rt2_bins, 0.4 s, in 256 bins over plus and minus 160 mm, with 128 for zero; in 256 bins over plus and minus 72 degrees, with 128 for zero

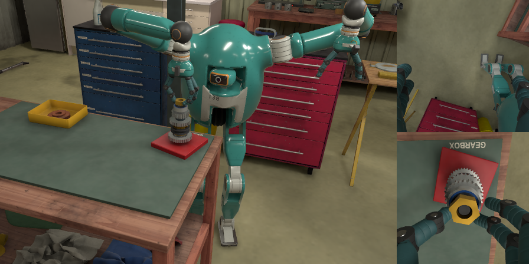R 436 -187 199, 1 0 -100, 26 96 0, 33, tips 0 -22 145, 12 36 147, -12 21 147. L 327 404 279, -1 0 -100, 0 -100 0, 126, tips 0 75 145, 12 -74 147, -12 -74 147. Base. Camera 1592 -148 698, -88 2 -48, 0 100 4

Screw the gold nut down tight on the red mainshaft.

0 130 126 127 128 128 132 180 128 117 131 128 131 128 128 138 131 128 128 128 128 128 128 0 128 128 128 128 128 128 128 128 128 128 128 128
